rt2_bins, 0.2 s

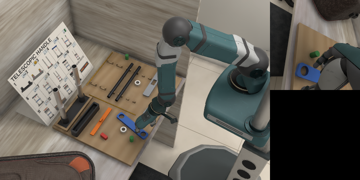R 360 239 69, 8 -25 -97, 53 83 -17, 34, tips 15 13 124, 15 80 126, 6 44 74. Base. Camera -82 989 1456, 34 -51 -79, -83 -56 1

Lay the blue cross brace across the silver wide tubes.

0 134 130 127 129 107 147 164 128 128 128 128 128 128 128 128 128 128 128 128
